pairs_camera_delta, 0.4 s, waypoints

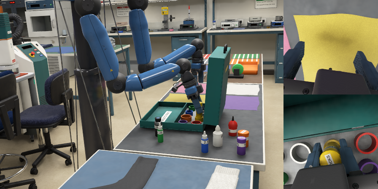R 280 71 1555, 39 91 14, -32 28 -90, 33. L 333 -69 1925, 7 96 28, -48 27 -83, 94. Base. Camera 586, -6 -96 -28

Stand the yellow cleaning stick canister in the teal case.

R: position x=+1 y=+12 z=+3 grip=-6 | L: position x=+0 y=+0 z=+0
